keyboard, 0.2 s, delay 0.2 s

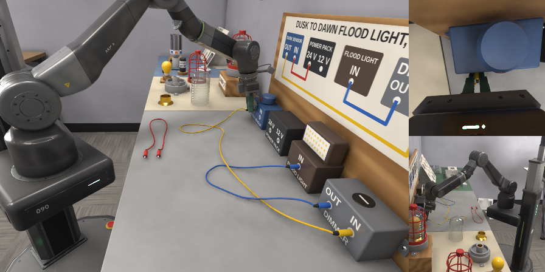R 205 349 895, 20 98 2, 12 0 -99, 10. Base. Camera 1178, 2 48 88, 100 -5 0

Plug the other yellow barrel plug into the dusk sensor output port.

> z20
